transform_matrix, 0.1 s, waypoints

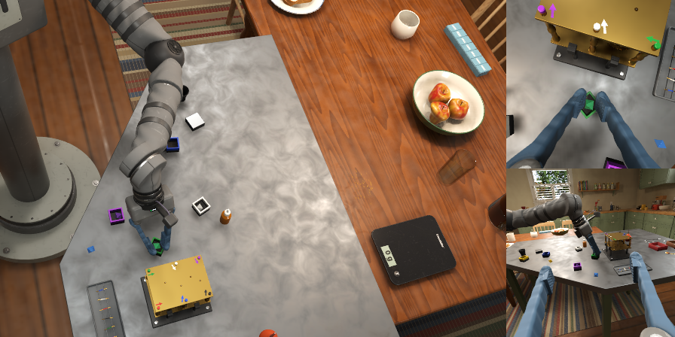R 455 -263 1031, 60 80 -7, 80 -59 11, 124. L 696 18 901, 40 -13 -91, -32 -95 0, 16. Camera 1018 -312 2192, -22 44 -87, 69 70 18
right matrix: -0.041 0.801 0.597 0.455 0.122 -0.589 0.799 -0.263 0.992 0.106 -0.073 1.031; gripper: 0.124
left matrix: 0.858 -0.318 0.403 0.696 -0.288 -0.948 -0.134 0.018 0.425 -0.001 -0.905 0.901; gripper: 0.016

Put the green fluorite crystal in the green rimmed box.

left matrix: 0.862 -0.309 0.402 0.696 -0.280 -0.951 -0.132 0.018 0.423 0.001 -0.906 0.902; gripper: 0.026
